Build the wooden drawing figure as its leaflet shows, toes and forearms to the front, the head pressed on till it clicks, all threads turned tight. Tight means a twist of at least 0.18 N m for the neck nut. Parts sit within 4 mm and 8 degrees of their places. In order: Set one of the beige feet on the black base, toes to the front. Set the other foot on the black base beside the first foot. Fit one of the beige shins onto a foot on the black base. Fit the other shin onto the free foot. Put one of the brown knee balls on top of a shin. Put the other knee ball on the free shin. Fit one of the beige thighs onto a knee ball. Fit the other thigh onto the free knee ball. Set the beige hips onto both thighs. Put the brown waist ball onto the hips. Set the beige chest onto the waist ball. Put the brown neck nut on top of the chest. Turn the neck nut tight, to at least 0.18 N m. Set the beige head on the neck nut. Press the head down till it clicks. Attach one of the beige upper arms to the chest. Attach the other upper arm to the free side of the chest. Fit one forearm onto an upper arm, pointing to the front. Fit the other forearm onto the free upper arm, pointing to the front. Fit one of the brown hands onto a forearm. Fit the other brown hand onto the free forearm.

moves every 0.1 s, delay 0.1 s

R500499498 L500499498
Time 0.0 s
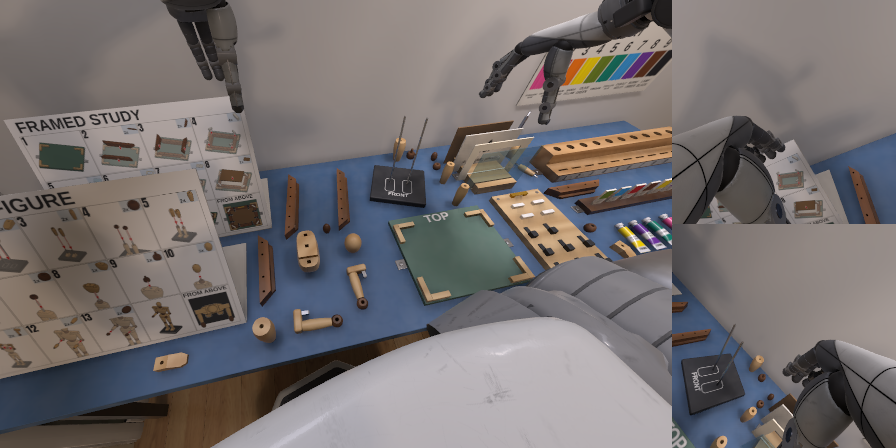C552 R585557368500600500455500589104t509490633i525612635m507613635r489613631e642558290 L460542352500600500545500411104t509510633i525388635m507387635r489387631e396498284 E473552

Ri499500500m500498500
Ri497500500m499479498r500489501 L499499499
Ri494500500m498453484r499455493 L499499499
R499499499i493500499m500442458r499437468
Rm501459454r500447443
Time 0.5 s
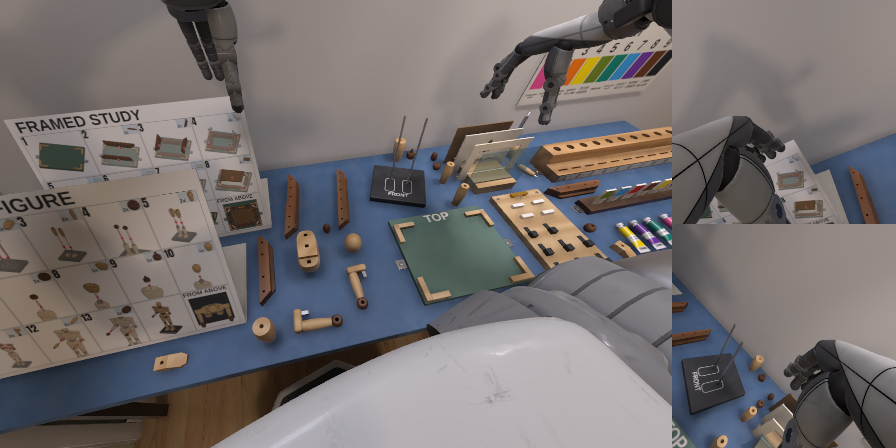C552 R585557367500600500455500589088t509490633i520612635m505575626r488581629e642558290 L460542352500600500545500411104t509510633i525388635m507387635r489387631e397498284 E473552

Rm502483468r500476450
Rr501495477
Rm500499493r502500493
Rm500500495r501501497
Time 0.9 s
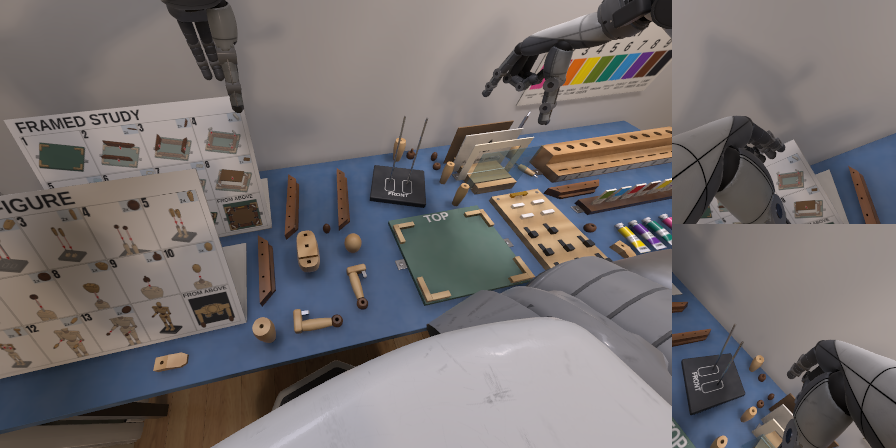C552 R585557368500600500455500589074t509490633i517612634m507547585r488543574e642558290 L460542352500600500545500411104t509510633i525388635m507387635r489387631e397498284 E473552

hold
hold
L494496497501501498500
L486492495502504495500
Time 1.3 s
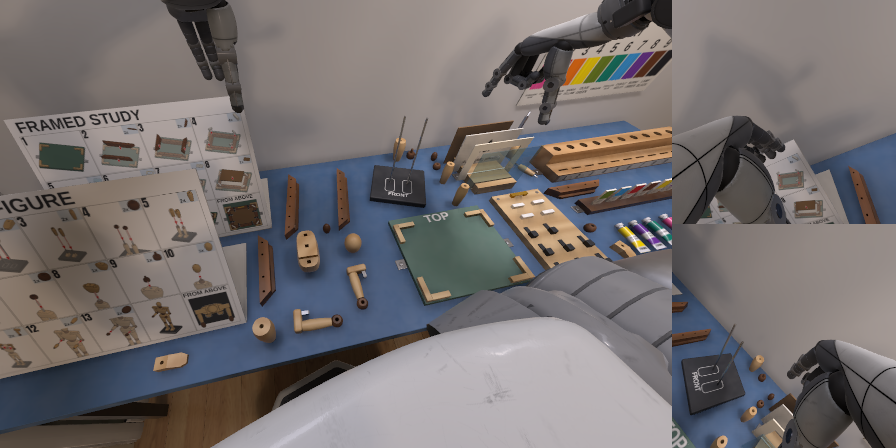C552 R585557368500600500455500589074t509490633i517612634m507547581r489544571e642558290 L460542352500600500545500411104t509510633i525388635m507387635r489387631e396498283 E473552

R499498498 L475487493503506491500
L467484491504508487500
L464482491504509485500
L463481491504510485500
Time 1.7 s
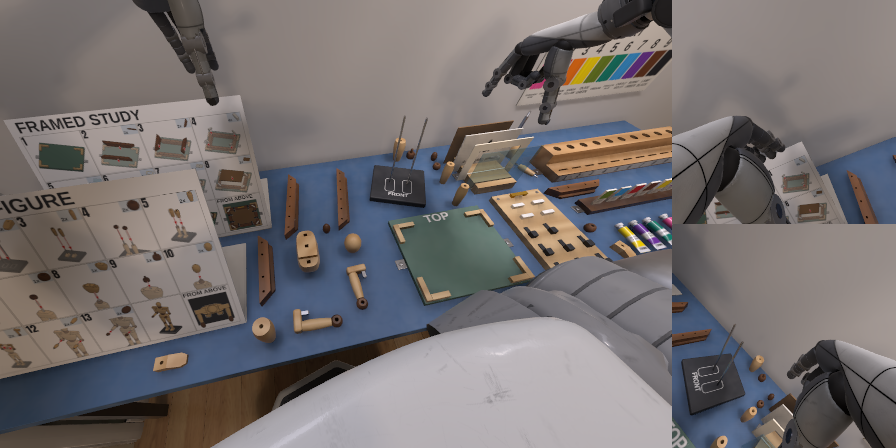C552 R585557368500600500455500589074t509490633i517612634m507547581r489544571e642558290 L450536350514599504537499407104t509510633i525388635m507387635r489387631e379504273 E473552

L464480491504510486500
L463481491505510486500
L464482491505509485500
L464483492504509485500
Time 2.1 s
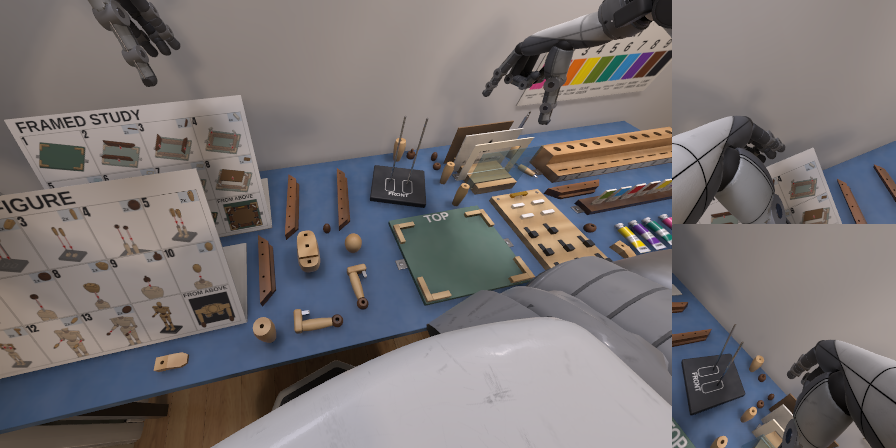C552 R585557368500600500455500589074t509490633i517612634m507547581r489544571e642558290 L438529347531595506524498403104t509510633i525388635m507387635r489387631e368511263 E473552

L470485493503508488500
L477489495502506491500
L487493496502503495500
hold
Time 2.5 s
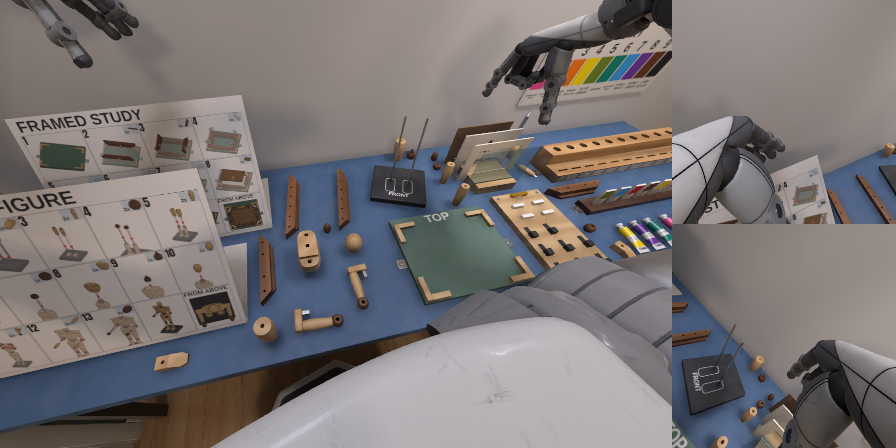C552 R585557368500600500455500589074t509490633i517612634m507547581r489544571e643558291 L426523345549587506513500401104t509510633i525388635m507387635r489387631e360521254 E473552

L499498498500500499500
L500499499
hold
hold
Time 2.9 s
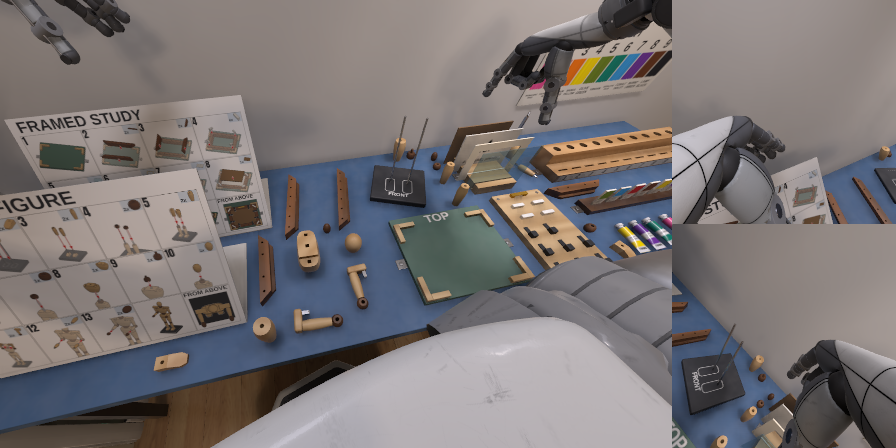C552 R585557368500600500455500589074t509490633i517612634m507547581r489544571e642558291 L425522345550586506512500401104t509510633i525388635m507387635r489387631e359521254 E473552

B498496498
B495487493
B490474487
B486463481
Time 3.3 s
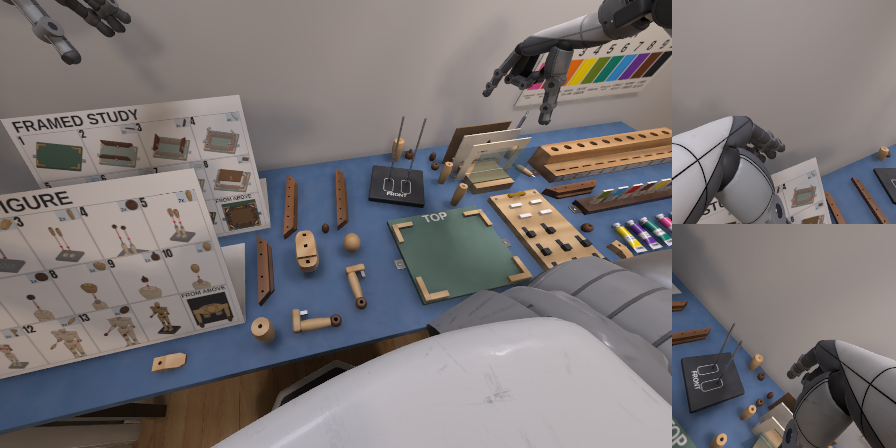C552 R586556368500600500455500589074t509490633i517612634m507547581r489544571e646558290 L426523345550586506512500401104t509510633i525388635m507387635r489387631e363521255 E473552

B481453476
B478446472
B476441469
B475437467
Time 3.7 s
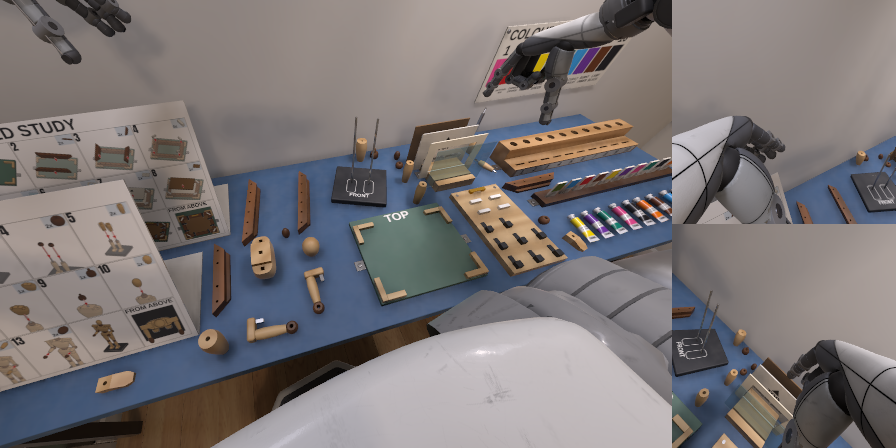C552 R585557367500600500455500589074t509490633i517612634m507547581r489544571e647558289 L426522345550586506512500401104t509510633i525388635m507387635r489387631e363521256 E473552

B474436466
B474438467
B476442469
B479447472
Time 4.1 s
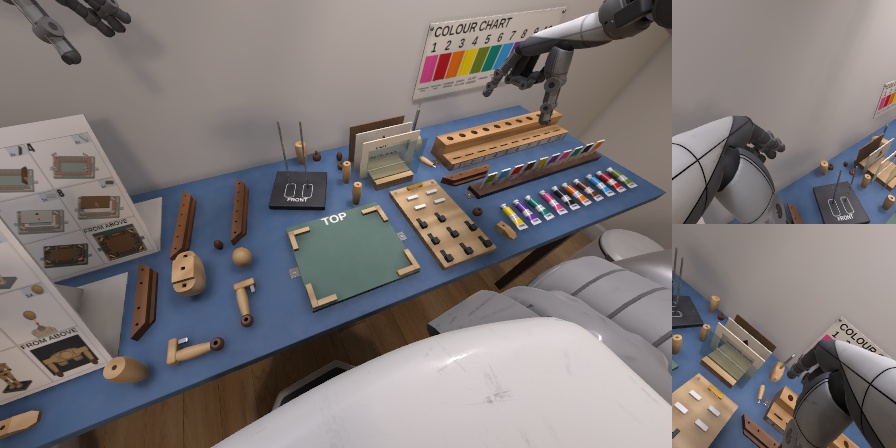C552 R585557368499600499455500589074t509490633i517612634m507547581r489544571e646558289 L425522345550587506512500401104t509510633i525388635m507387635r489387631e362521255 E473552

B482455476
B486465481
B490476487
B495488494
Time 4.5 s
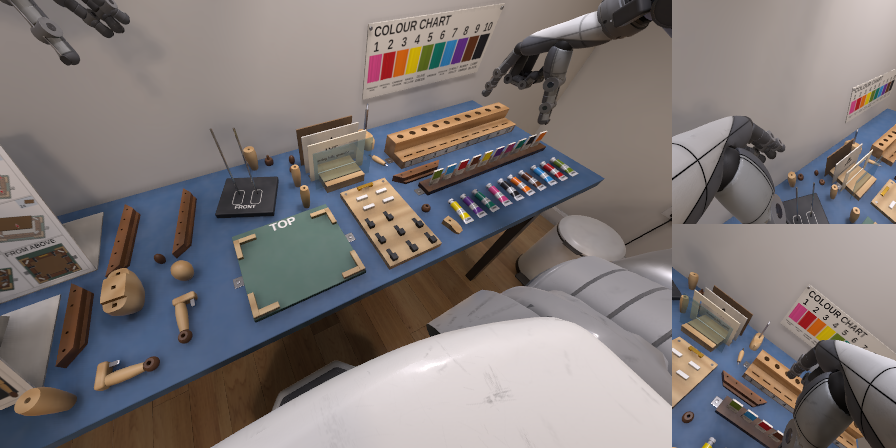C552 R585557368499600499455500589074t509490633i517612634m507547581r489544571e641558290 L425522345550587506512500401104t509510633i525388635m507387635r489387631e358522253 E473552

hold
hold
hold
hold
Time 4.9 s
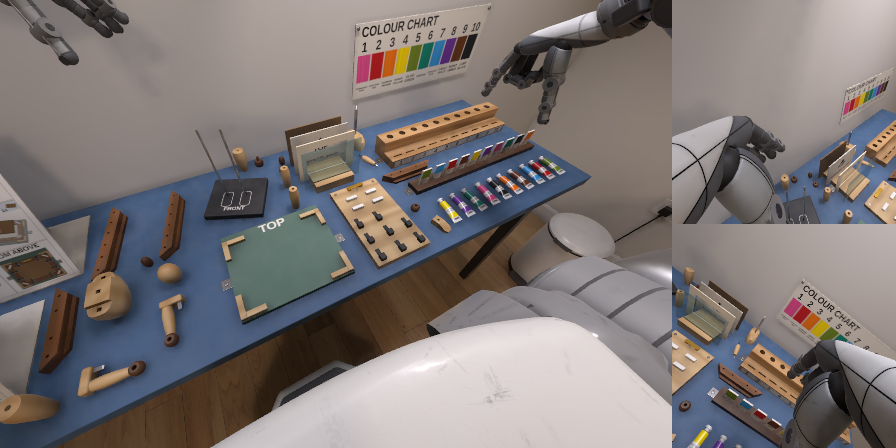C552 R585557368500600500455500589074t509490633i517612634m507547581r489544571e642558291 L425523345550586506512500401104t509510633i525388635m507387635r489387631e359522253 E473552

hold
L501499498
hold
hold
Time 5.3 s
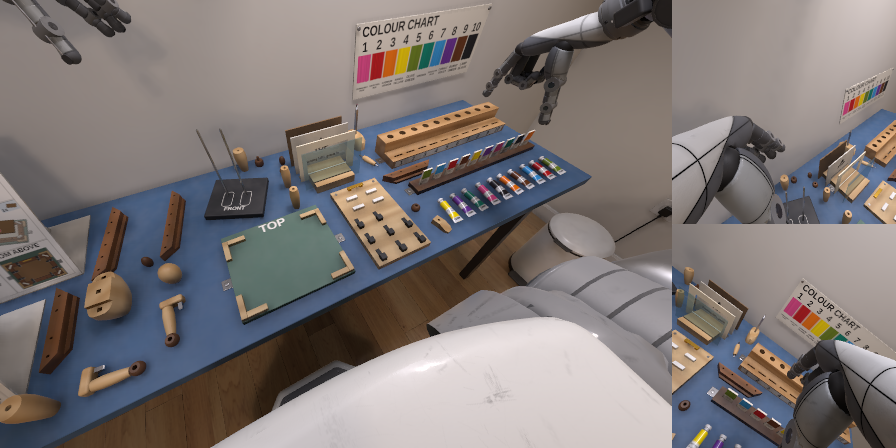C552 R585557368500600500455500589074t509490633i517612634m507547581r489544571e642558290 L425522345550587506512500401104t509510633i525388635m507387635r489387631e359521254 E473552

hold
hold
hold
hold
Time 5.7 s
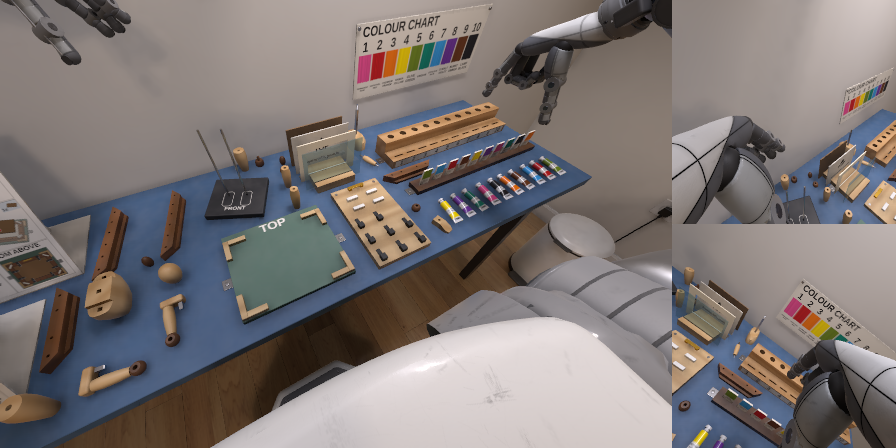C552 R585557368500600500455500589074t509490633i517612634m507547581r489544571e642558291 L425523345550586506512500401104t509510633i525388635m507387635r489387631e359521254 E473552

hold
R499499498500499500500t500502501i499498501
R497502498499496500500t501506501i500491502
R496506497498491500500t502509501i500487502
R493511496497486501500t502510500i500487500
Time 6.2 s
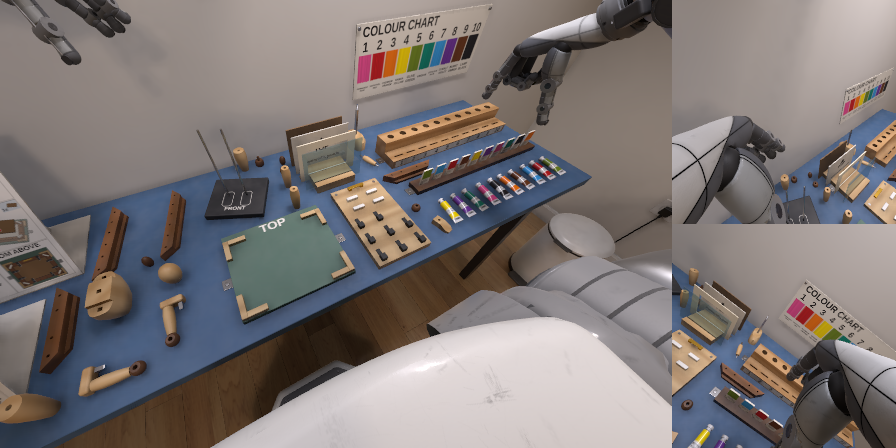C552 R585558367500600498452501588067t509493634i516606636m507547581r489544571e642558291 L425523345550586506512500401104t509510633i525388635m507387635r489387631e359521254 E473552

R492514495496483501500i500490499
R491515494496482501500i500491500
R491514494496481501500t501502499i500491500
R490515494496481501500t501505500i500490500
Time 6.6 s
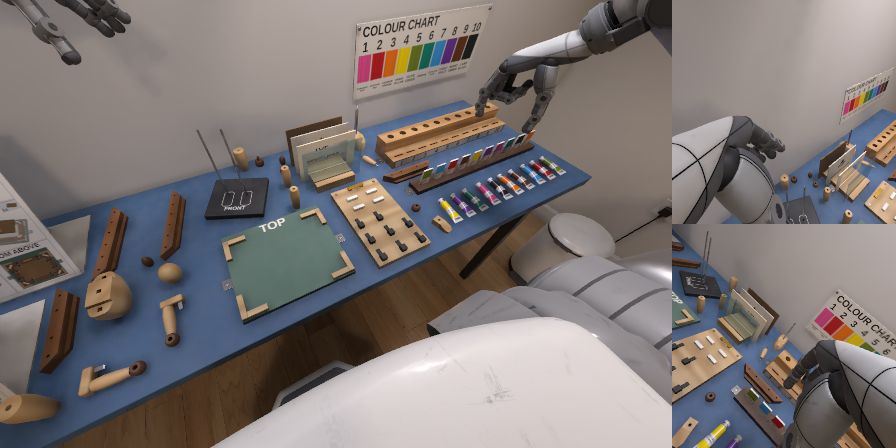C552 R581565365500600492430505571050t511502634i516590636m507547581r489544571e642560292 L425523345550586506512500401104t509510633i525388635m507387635r489387631e359521254 E473552

R490515495496481501500t502509500i500489500
R490515495496481501500t502510500i500489500
R491514494495481501500t502511500i500495500
R491515494495481501500t502510500i500495500
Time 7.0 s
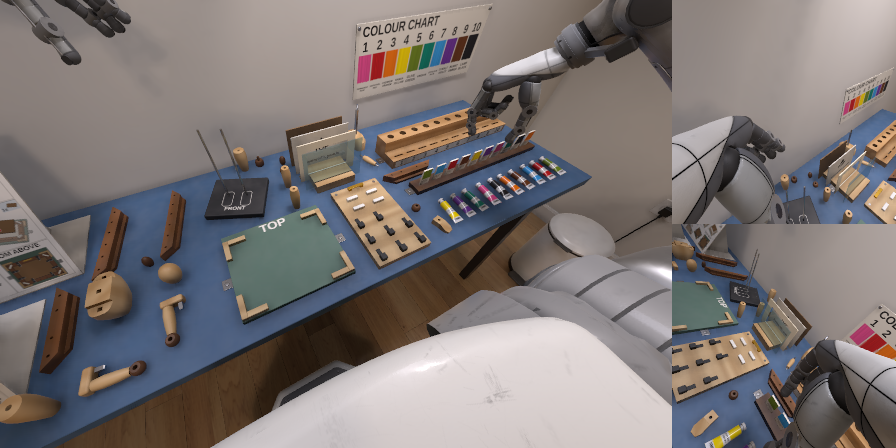C552 R578571364501599487415508552034t512512634i517578636m507547580r489544571e641560294 L425523345550586506512500401104t509510633i525388635m507387635r489387631e359521254 E473552

R490514494496481501500t502509500
R490515495496481501500t501508500
R490515495496481501500t500502500i500494499m500500499
R490515494496481501500t501515497i502482495m500500497r500500497
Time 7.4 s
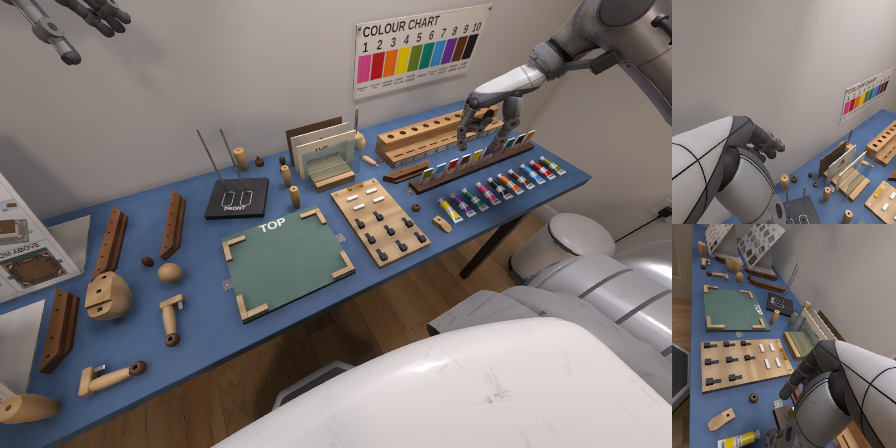C552 R574577362504598481404509526022t514523634i517575636m507547580r489544571e639558298 L425523345550587506512500401104t509510633i525388635m507387635r489387631e359521254 E473552

R491515494496481501500t500501500i499501500m500501500r500499500e495490513
R490515494496481501500t499500500i499504501m500500501r500500501e492490517
R490515494495481501500t499496501i498510502e492493517
R490514494496481501500e490496519
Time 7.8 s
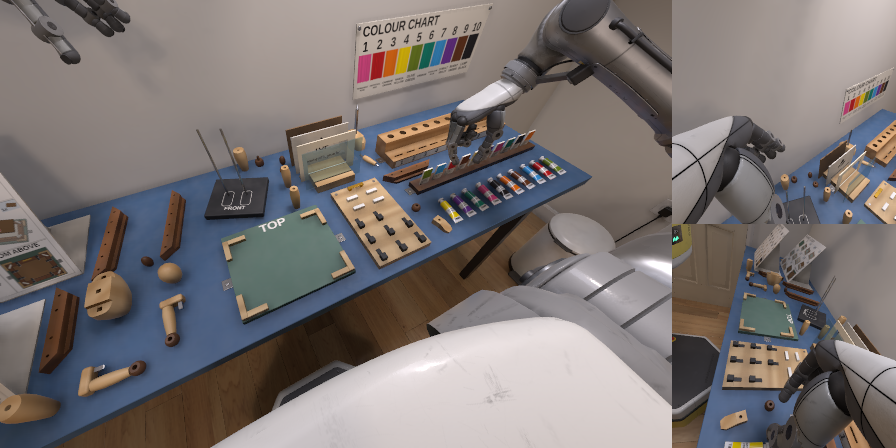C552 R570584360509597477400509498017t515526634i517572635m507547580r489543571e637555304 L425522345550587506512500401104t509510633i525388635m507387635r489387631e359521254 E473552

R491515494496481501500
R490515494496481501500i500501500
R490514495496481501500
R490515494496481501500e486509521
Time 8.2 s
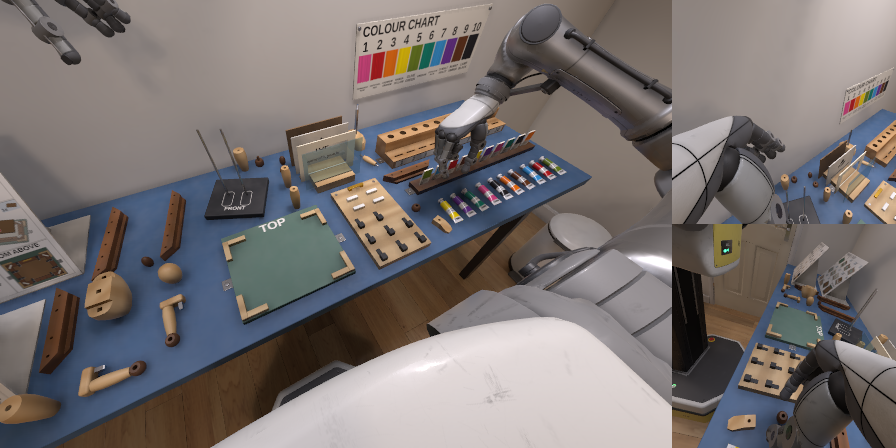C552 R566591358514596474405507471018t515526634i516575635m507547580r489544572e633555311 L425523345550587506512500401104t509510633i525388635m507387635r489387631e359521253 E473552

R490515494496481501500e486505520
R490515494496481501500e485502521
R490515494496482501500e485502520
R493521493496485501500e488504515
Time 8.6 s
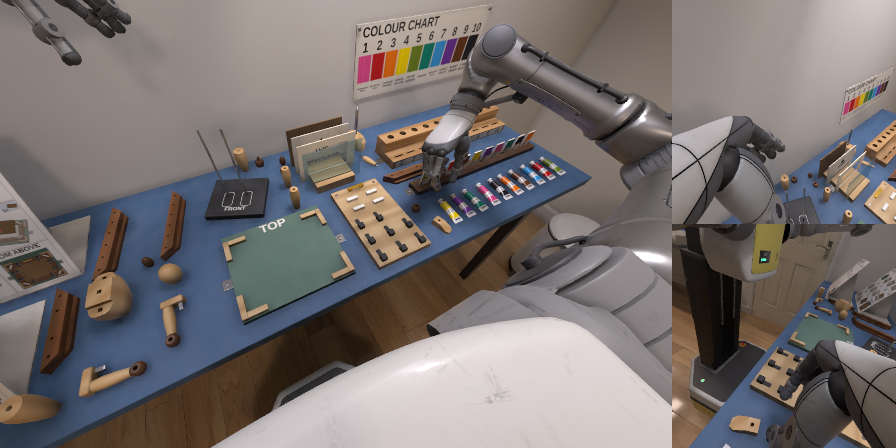C552 R563597356520594473416503446018t515526634i516575635m507547580r489544572e628557319 L425523344550587506512500401104t509510633i525388635m507387635r489387631e359521253 E473552

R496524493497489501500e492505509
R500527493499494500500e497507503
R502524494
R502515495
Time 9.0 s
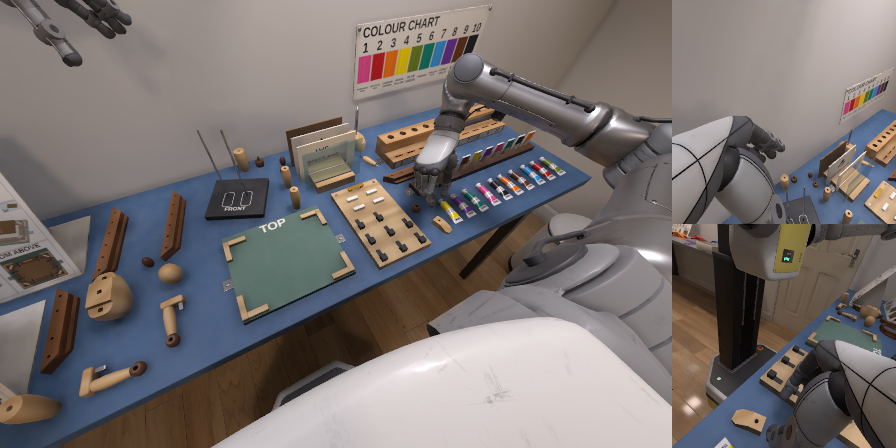C552 R562609353524593473424500435018t515526634i516575635m507547580r489544572e625559323 L426523344550586506512500401104t509510633i525388635m507387635r489387631e360521253 E473552

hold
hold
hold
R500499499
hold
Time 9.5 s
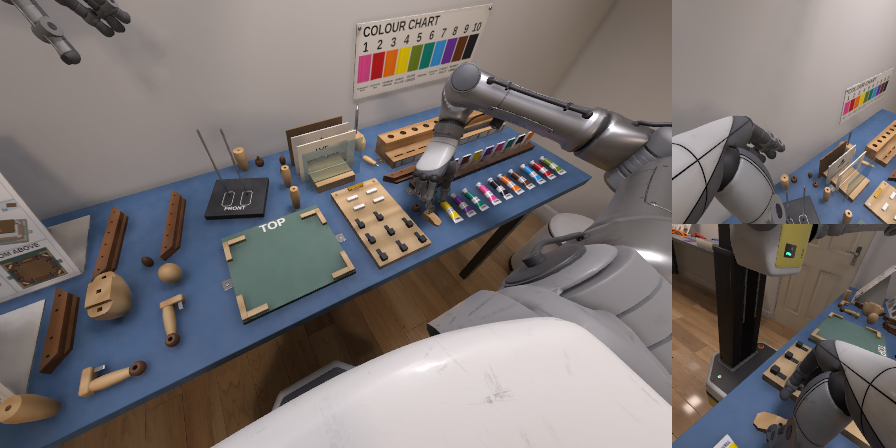C552 R562610353524593473424500435018t515526634i516575635m507547580r489544572e625560322 L426523344550586506512500401104t509510633i525388635m507387635r489387631e360521253 E473552

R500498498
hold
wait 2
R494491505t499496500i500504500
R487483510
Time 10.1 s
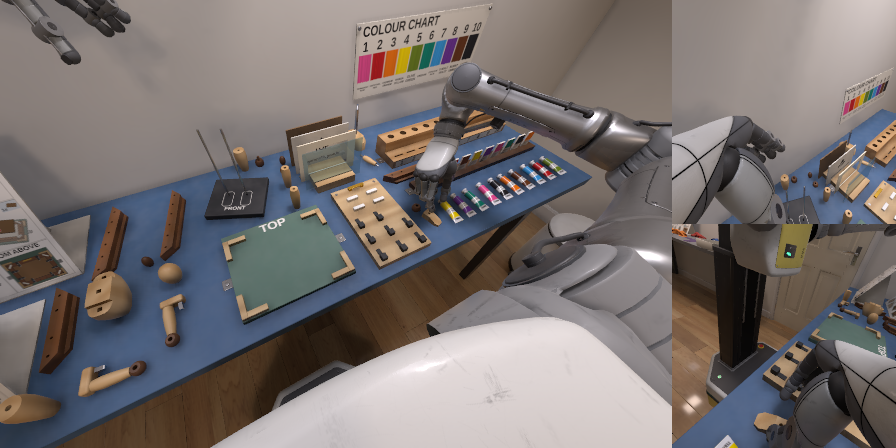C552 R562610353524593473424500435019t515526634i516575635m507547580r489544572e625560323 L426522344550586506512500401104t509510633i525388635m507387635r489387631e359521253 E473552

R483484513500499500500e485500518
R484493511e485499517
R491506505e492501509
R499515499
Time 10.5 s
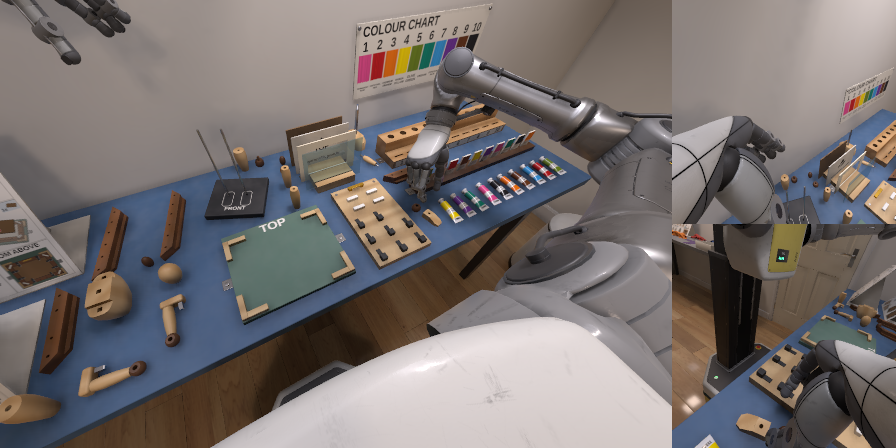C552 R556606358524593473425500434024t514522634i516579635m507547580r489544572e620560328 L426523344550586506512500401104t509510633i525388635m507387635r489387631e360522253 E473552

R503513496
hold
hold
hold
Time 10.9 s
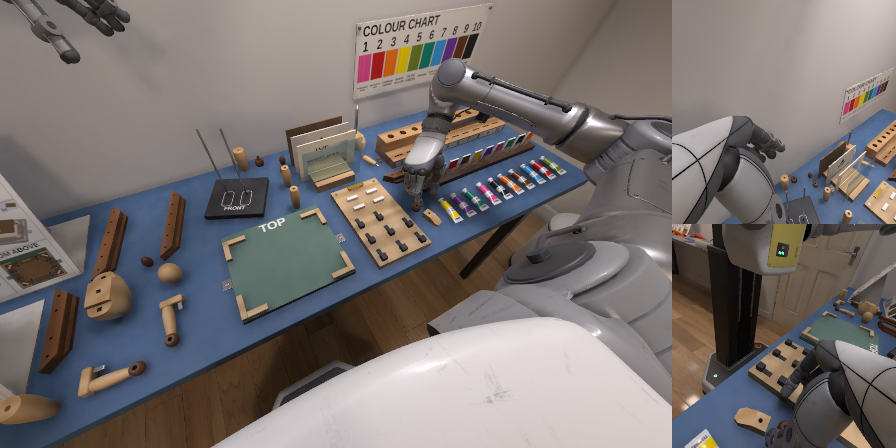C552 R557610357524593473425500434024t514522634i516579635m507547580r489544572e620560328 L426522344550587506512500401104t509510633i525388635m507387635r489387631e359521253 E473552

R499499499
hold
R501504498t501504500i500497500
R503512496t501505500i500496500
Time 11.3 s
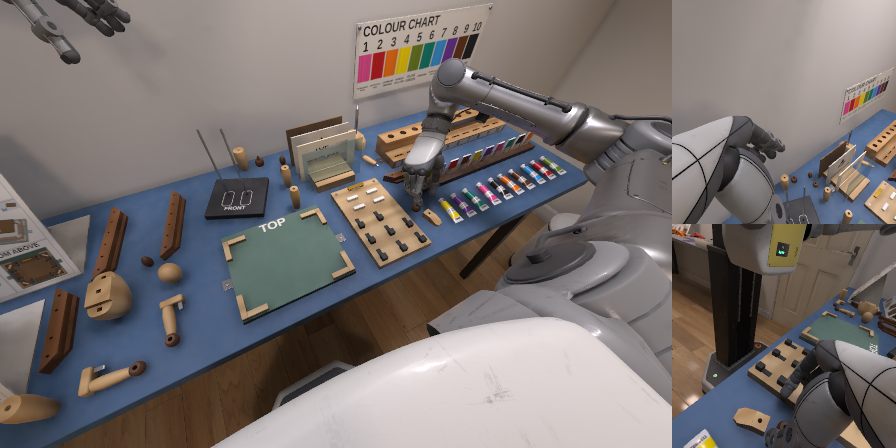C552 R557610357524593473425500434024t514522634i516579635m507547580r489544572e621560328 L426522344550586506512500401104t509510633i525388635m507387635r489387631e360521253 E473552

R504518494t500501500i500499500
R504518494t501509498i501491498m500500499r500500498
R504516494t500500501i500499500m500501500r500500499
R504515494t500503500i500496500
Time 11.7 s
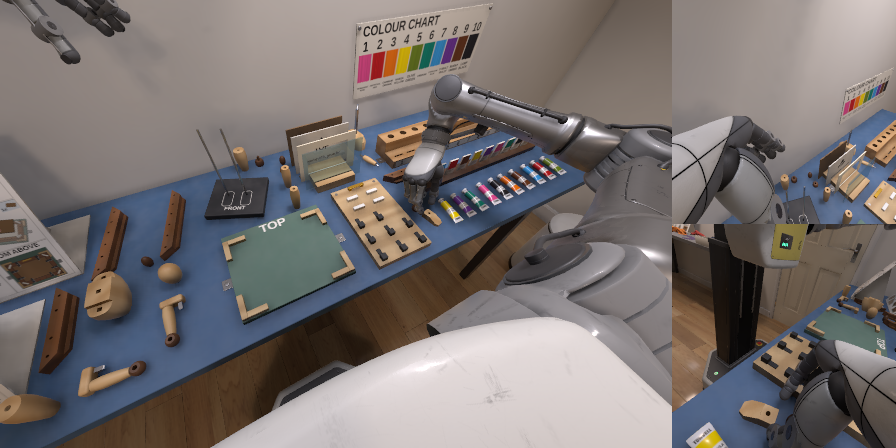C552 R558617356524593473425500434014t515529633i517572634m507547579r489544571e621563326 L426522344550586506512500401104t509510633i525388635m507387635r489387631e360521253 E473552

R503512495t500513497i501487497m500500498r500500498
Rt500502500i500499500m500500501r500500501
Rt499495501i499505501
Rt499492502i499508502
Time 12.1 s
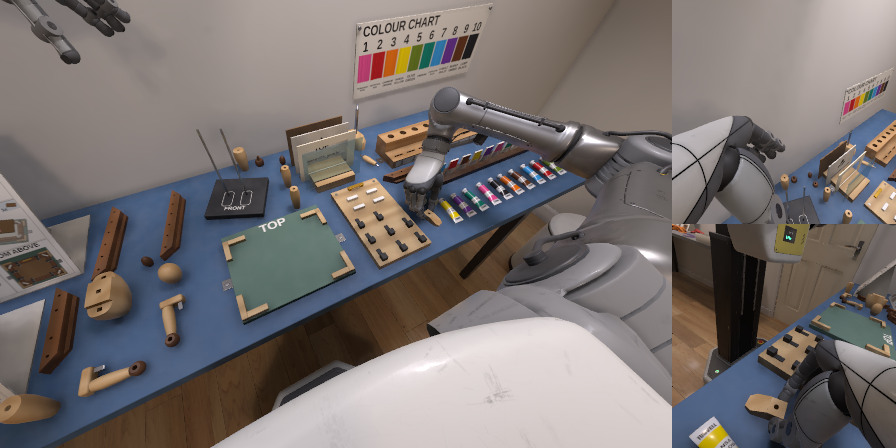C552 R559621354524593473425500434011t515531634i517571635m507547580r489544571e622564325 L426522344550586506512500401104t509510633i525388635m507387635r489387631e360521253 E473552

Ri499504501
Rt501502500i500497500
Rt501506500i500494500
Ri500494500
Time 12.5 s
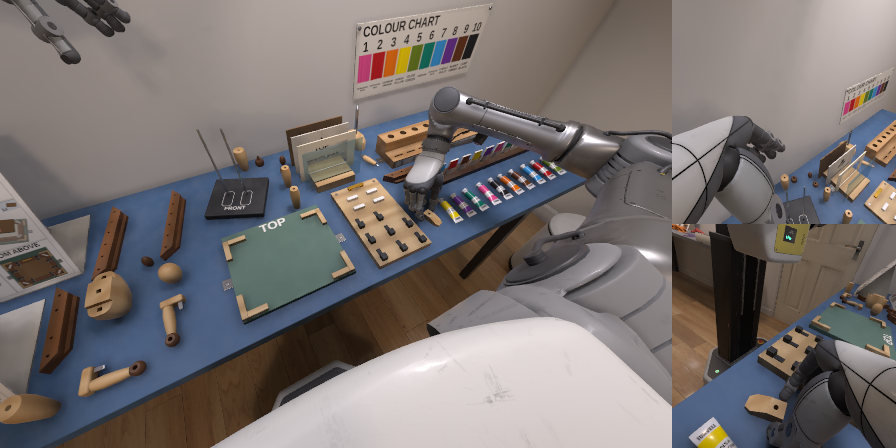C552 R559621354524593473425500434013t515530634i517571636m507547581r489544571e622564325 L426522344550586506512500401104t509510633i525388635m507387635r489387631e360521254 E473552

Rt501505500i500494500
R500500498t501504500i501494500
Rt500501499i500497499
Rt501507498i501493498m500500498r500500499
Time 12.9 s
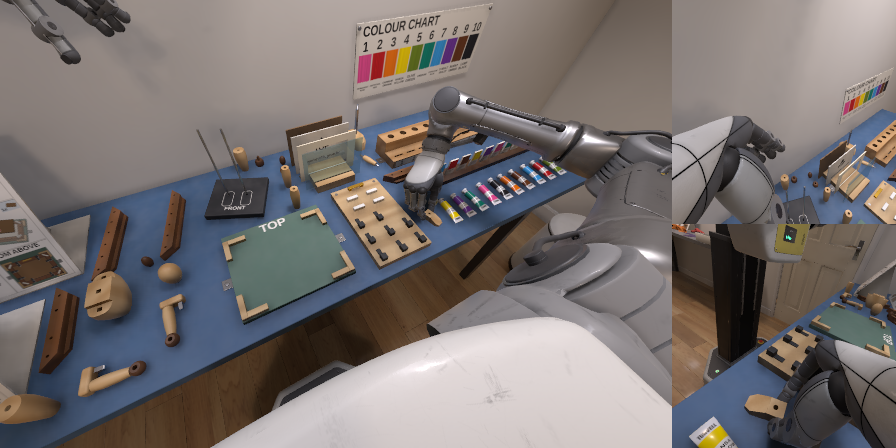C552 R559621354524593473425500434008t516533635i517567636m507547581r489544571e622564325 L426522344550586506512500401104t509510633i525388635m507387635r489387631e360521254 E473552

Rt501513496i501489496m500500496r500500497
Rt501516495i502487495
Rt501515496m500500497r500500497
R499493499t501514496i502487496m500500497r500500497
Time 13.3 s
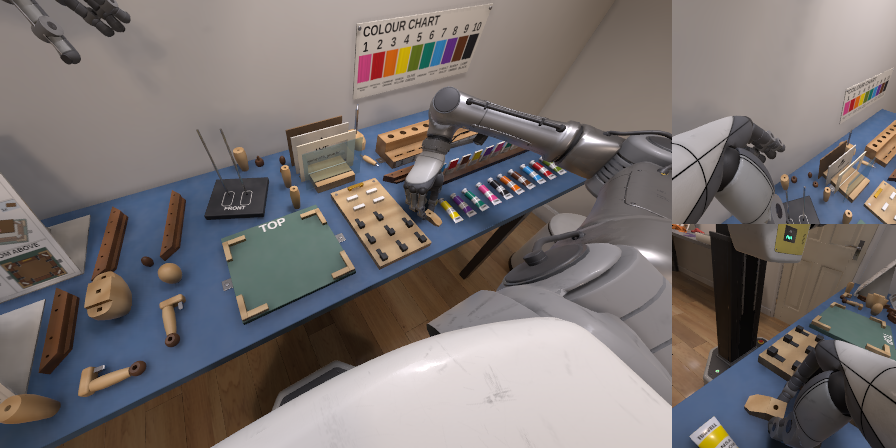C552 R559621354524593473425500434007t516534634i517566635m507548577r489544568e622564325 L426522344550586506512500401104t509510633i525388635m507387635r489387631e360521253 E473552

R499481499t501513497i502488497m500500497r500500497
R495471499500501500500t501512497i502490497m500500497r500500497
R489467500500502500500t500507498i501493498m500500497r500501497
R475470502500504500500t500506498i500494498m500500497r500501497
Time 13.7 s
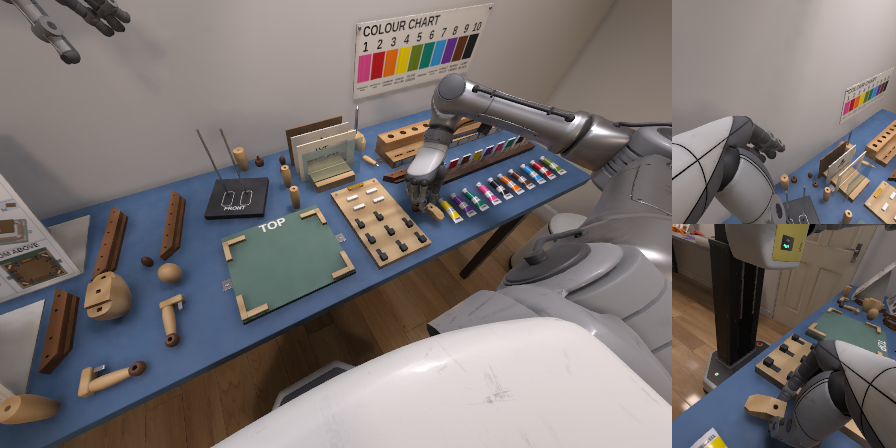C552 R557612354523593473424500435007t516534634i517567635m507548573r489544564e622560326 L426522344550586506512500401104t509510633i525388635m507387635r489387631e359521254 E473552

R461474504500506500500t500506498m500500497
R450477505500507500500r500501499
R447478505500507501500t501508498i501492498r500501499
R446478505500508501500t501510498i502491498m500501498r500501499
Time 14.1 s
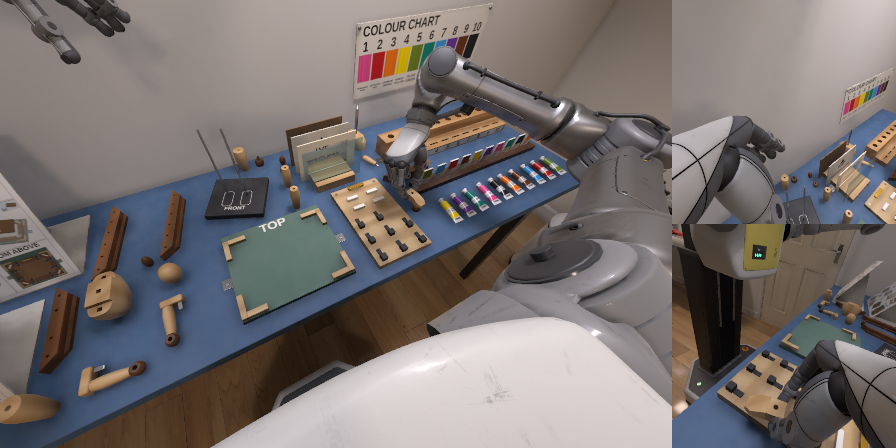C552 R539602357521593471418500442007t516534634i517567635m507548570r489545562e613563334 L426522344550587506512500401104t509510633i525388635m507387635r489387631e360521253 E473552

R447479505500508500500t501511497i502489497r500501499
R446478505500508500500t501512497i502488496r500501499
R446478505500508501500t501514496i502486495m500500499
R446478505500508501500t501514496r500500499
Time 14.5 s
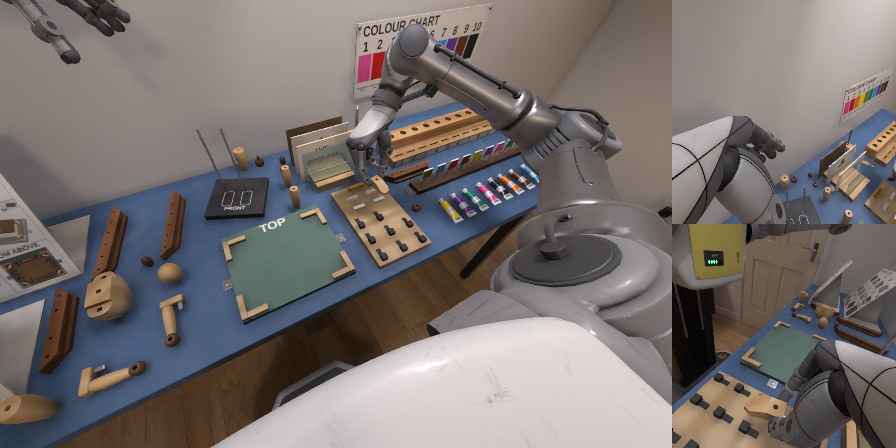C552 R520594359519593469413501450007t516534634i517566635m507549568r489546561e603565342 L426522344550587506512500401104t509510633i525388635m507387635r489387631e360521253 E473552

R446479505501508501500t502515496
R446479505501508501500t502515496
R447479505500508501500t502515496
R447478505500508501500t502514496e458493517
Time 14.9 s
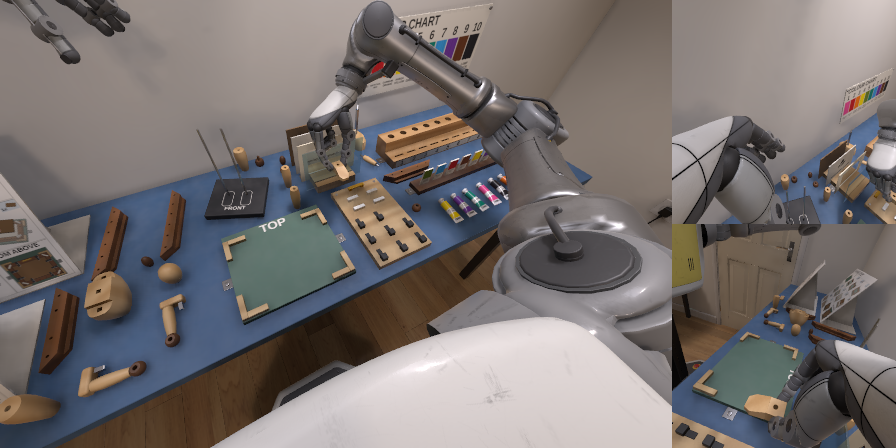C552 R495585362515593467408500461007t516534634i517566635m507549568r489546560e583565353 L426522344550587506512500401104t509510633i525388635m507387635r489387631e360521253 E473552

R447478505501508501500e458491515
R446479506501508501500e455489514
R446479506501508501500
R447479506501508501500
